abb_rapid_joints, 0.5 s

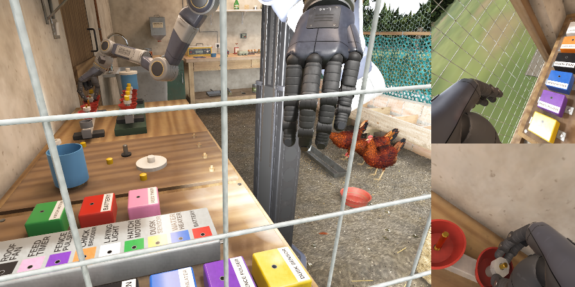R joints 41 39 18 64 14 -73 -42, 490 -583 951, 1 -1 -100, 96 -27 1, 22, tips 15 31 123, 24 67 125, 6 68 126, -11 43 56, -22 42 51. L joints 100 45 -48 109 38 -97 9, 323 550 1110, 0 0 -100, -77 -64 0, 96, tips 15 12 123, 21 -106 124, 4 -106 125, -13 -107 122, -28 -104 102. Torso joints 705. Base. Camera 578 801 1221, -43 -82 -38, -88 47 -2
T_ROB_R: MoveAbsJ [40.8,38.9,17.5,64.1,13.7,-72.5,-42.3], vmax, fine, tool0;
T_ROB_R: g_MoveTo 21.6;
T_ROB_R: Set_thumb [14.7,30.7,123.5];
T_ROB_R: Set_index [23.9,66.5,125.4];
T_ROB_R: Set_middle [6.4,68.0,125.9];
T_ROB_R: Set_ring [-10.5,42.7,56.0];
T_ROB_R: Set_little [-22.1,42.1,50.8];
T_ROB_L: MoveAbsJ [100.4,45.1,-48.1,109.4,38.2,-96.5,9.4], vmax, fine, tool0;
T_ROB_L: g_MoveTo 96.0;
T_ROB_L: Set_thumb [15.0,12.0,123.1];
T_ROB_L: Set_index [21.1,-105.7,124.2];
T_ROB_L: Set_middle [4.0,-106.2,125.3];
T_ROB_L: Set_ring [-12.5,-106.9,121.5];
T_ROB_L: Set_little [-28.1,-104.4,102.2];
Set_torso [704.6];
Set_base [0.0,0.0,0.0];

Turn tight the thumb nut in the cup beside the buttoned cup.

T_ROB_R: MoveAbsJ [40.0,35.1,18.1,70.2,12.3,-73.7,-38.7], vmax, fine, tool0;
T_ROB_R: g_MoveTo 6.4;
T_ROB_R: Set_thumb [17.7,47.7,117.5];
T_ROB_R: Set_index [22.1,53.8,121.4];
T_ROB_R: Set_middle [6.0,52.2,120.0];
T_ROB_R: Set_ring [-10.8,43.0,55.8];
T_ROB_R: Set_little [-21.4,41.2,51.5];
T_ROB_L: MoveAbsJ [100.5,45.0,-48.1,109.3,38.3,-96.4,9.3], vmax, fine, tool0;
